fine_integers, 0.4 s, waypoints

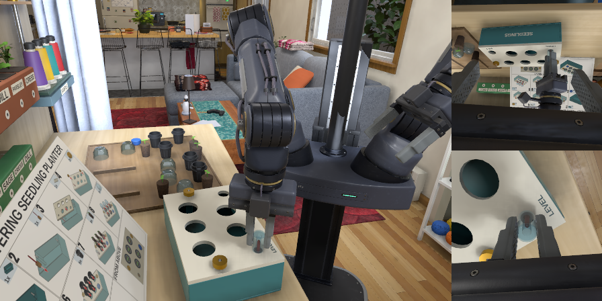R 569 -115 970, 1 0 -100, -12 99 -1, 21. L 386 88 1123, 28 -62 -73, 91 40 0, 110. Base. Camera 1045 -21 1364, -86 -29 -41, -33 94 2
56937,-11468,96953,-1827,31315,-75,2077,38583,8788,112336,13463,20643,-5246,11000,0,0,0

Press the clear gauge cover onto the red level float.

56880,-11467,96190,-1834,31379,69,0,38603,8782,112319,13469,20655,-5243,11000,30,23,11
